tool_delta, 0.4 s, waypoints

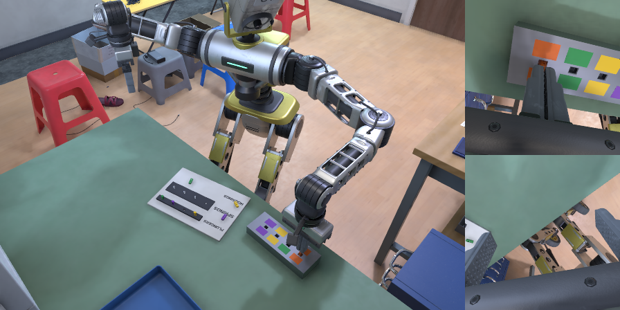R -329 621 1024, 0 100 0, -31 0 95, 110. L 171 812 534, 0 100 0, -69 0 72, 1. Base. Camera 879, 0 68 73, 100 1 0

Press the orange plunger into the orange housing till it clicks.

R500500500 L500500504500500500499 B500500500
